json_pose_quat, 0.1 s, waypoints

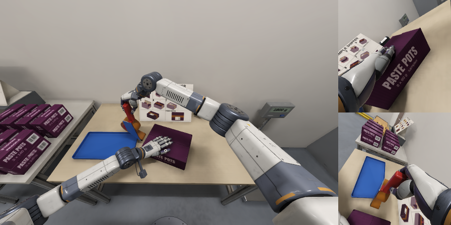R 567 204 292, -6 17 -98, 35 93 14, 16, tips 15 35 123, 21 66 125, 4 67 125, -13 61 122, -28 63 109. L 451 56 57, 21 -26 -94, -60 73 -33, 30, tips 55 -104 74, 27 -143 97, 4 -154 101, -17 -146 97, -40 -123 85. Base. Head 0 43. Camera 132 0 689, 73 0 -68, 0 -100 0
{"right": {"position": [0.567, 0.204, 0.292], "rotation": [0.044, -0.174, -0.981, -0.078], "gripper": 0.016, "thumb": [0.015, 0.035, 0.123], "index": [0.021, 0.066, 0.125], "middle": [0.004, 0.067, 0.125], "ring": [-0.013, 0.061, 0.122], "little": [-0.028, 0.063, 0.109]}, "left": {"position": [0.451, 0.056, 0.057], "rotation": [0.054, -0.335, 0.927, -0.158], "gripper": 0.030, "thumb": [0.055, -0.104, 0.074], "index": [0.027, -0.143, 0.097], "middle": [0.004, -0.154, 0.101], "ring": [-0.017, -0.146, 0.097], "little": [-0.040, -0.123, 0.085]}, "base": [0.000, 0.000, 0.000], "head": [0.000, 0.749]}

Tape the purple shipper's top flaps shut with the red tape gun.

{"right": {"position": [0.559, 0.186, 0.294], "rotation": [0.052, -0.178, -0.982, -0.024], "gripper": 0.001, "thumb": [0.016, 0.064, 0.110], "index": [0.020, 0.047, 0.118], "middle": [0.004, 0.053, 0.119]}, "left": {"position": [0.449, 0.058, 0.043], "rotation": [0.043, -0.334, 0.932, -0.136], "gripper": 0.015, "thumb": [0.056, -0.104, 0.074], "index": [0.027, -0.140, 0.101], "middle": [0.004, -0.146, 0.110], "ring": [-0.018, -0.146, 0.096], "little": [-0.040, -0.121, 0.086]}, "head": [0.002, 0.749]}
